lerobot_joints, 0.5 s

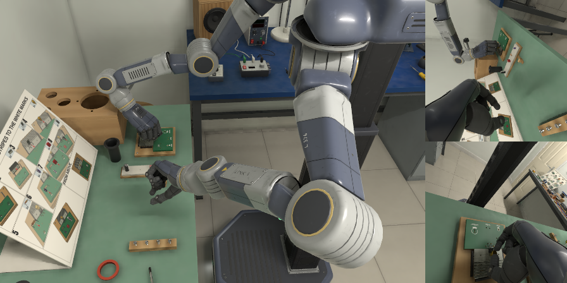R joints -2 45 0 28 19 -105 -149, 467 -148 29, 0 0 -100, -87 49 0, 2, tips 18 33 106, 19 55 108, 6 44 73, -10 40 65, -21 39 59. L joints 76 76 -138 114 -27 -16 32, 417 194 151, 67 13 -73, -18 98 1, 4, tips 15 -33 125, 16 -60 125, 6 -44 74, -10 -40 66, -21 -39 59. Torso joints 710. Base. Camera 309 741 855, -5 -72 -69, -100 6 1
{"right_j1.pos": -2.0, "right_j2.pos": 45.2, "right_j3.pos": -0.4, "right_j4.pos": 28.1, "right_j5.pos": 19.5, "right_j6.pos": -105.1, "right_j7.pos": -148.8, "right_grip.pos": 2, "right_thumb_x.pos": 17.8, "right_thumb_y.pos": 32.7, "right_thumb_z.pos": 106.2, "right_index_x.pos": 19.0, "right_index_y.pos": 55.0, "right_index_z.pos": 107.5, "right_middle_x.pos": 6.3, "right_middle_y.pos": 43.9, "right_middle_z.pos": 73.3, "right_ring_x.pos": -10.0, "right_ring_y.pos": 40.3, "right_ring_z.pos": 65.4, "right_little_x.pos": -21.5, "right_little_y.pos": 38.8, "right_little_z.pos": 58.8, "left_j1.pos": 76.3, "left_j2.pos": 76.1, "left_j3.pos": -138.1, "left_j4.pos": 114.0, "left_j5.pos": -27.0, "left_j6.pos": -15.7, "left_j7.pos": 31.5, "left_grip.pos": 5, "left_thumb_x.pos": 14.6, "left_thumb_y.pos": -32.6, "left_thumb_z.pos": 124.8, "left_index_x.pos": 15.6, "left_index_y.pos": -60.4, "left_index_z.pos": 125.5, "left_middle_x.pos": 6.1, "left_middle_y.pos": -43.8, "left_middle_z.pos": 74.2, "left_ring_x.pos": -9.9, "left_ring_y.pos": -40.1, "left_ring_z.pos": 65.9, "left_little_x.pos": -21.4, "left_little_y.pos": -39.0, "left_little_z.pos": 59.4, "t1.pos": 709.8, "forward.pos": 0.0, "left.pos": 0.0, "turn_left.pos": 0.0}

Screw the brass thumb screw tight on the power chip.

{"right_j1.pos": -0.2, "right_j2.pos": 35.7, "right_j3.pos": 8.8, "right_j4.pos": 43.6, "right_j5.pos": 24.4, "right_j6.pos": -101.0, "right_j7.pos": -126.4, "right_grip.pos": 0, "right_thumb_x.pos": 17.8, "right_thumb_y.pos": 37.9, "right_thumb_z.pos": 103.8, "right_index_x.pos": 19.9, "right_index_y.pos": 48.9, "right_index_z.pos": 104.2, "right_middle_x.pos": 6.6, "right_middle_y.pos": 43.9, "right_middle_z.pos": 68.1, "right_ring_x.pos": -9.9, "right_ring_y.pos": 40.2, "right_ring_z.pos": 60.3, "right_little_x.pos": -20.9, "right_little_y.pos": 38.8, "right_little_z.pos": 54.4, "left_j1.pos": 76.4, "left_j2.pos": 76.2, "left_j3.pos": -138.1, "left_j4.pos": 114.0, "left_j5.pos": -27.0, "left_j6.pos": -15.8, "left_j7.pos": 31.5, "left_grip.pos": 4, "left_thumb_x.pos": 14.6, "left_thumb_y.pos": -32.1, "left_thumb_z.pos": 124.2, "left_index_x.pos": 15.1, "left_index_y.pos": -60.7, "left_index_z.pos": 125.7, "left_middle_x.pos": 6.1, "left_middle_y.pos": -43.6, "left_middle_z.pos": 73.4, "left_ring_x.pos": -10.0, "left_ring_y.pos": -40.2, "left_ring_z.pos": 65.7, "left_little_x.pos": -21.0, "left_little_y.pos": -38.9, "left_little_z.pos": 58.8, "t1.pos": 709.8, "forward.pos": 0.0, "left.pos": 0.0, "turn_left.pos": 0.0}
